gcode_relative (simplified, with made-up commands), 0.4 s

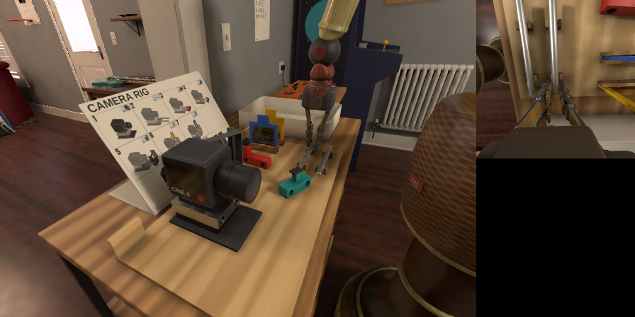R 429 -194 43, 0 0 -100, 95 -33 0, 13. Camera 542 529 394, 17 -85 -50, -98 -17 -6

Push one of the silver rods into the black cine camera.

G91 G1 X-0.4 Y37.0 Z44.4 A0.0 B0.1 C-11.4 S6.1
